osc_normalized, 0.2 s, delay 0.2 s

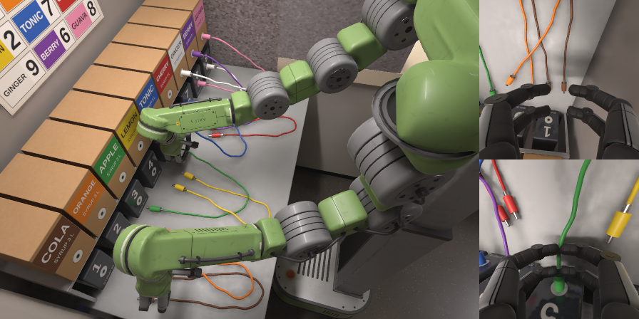R 607 -15 901, 2 -35 -94, 1 94 -35, 0, tips 18 -6 131, 18 9 131, -18 8 130, -18 -10 130. L 464 415 1003, 15 3 -99, -20 98 0, 24, tips 18 20 131, 18 -20 131, -18 -20 131, -18 20 131. Base. Camera 221 503 1721, 19 -53 -83, -96 -27 -4

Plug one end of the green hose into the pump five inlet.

[-0.062, -0.005, -0.011, 0.000, 0.004, 0.000, 1.00, 0.000, 0.000, 0.000, 0.000, 0.000, 0.000, 0.000, 0.000, 0.000, 0.000, 0.000, 0.000, 0.014, 0.001, -0.007, 0.000, 0.004, 0.000, 0.62, 0.000, 0.000, 0.000, 0.000, 0.000, 0.000, 0.000, 0.000, 0.000, 0.000, 0.000, 0.000, 0.003, 0.000, 0.001]
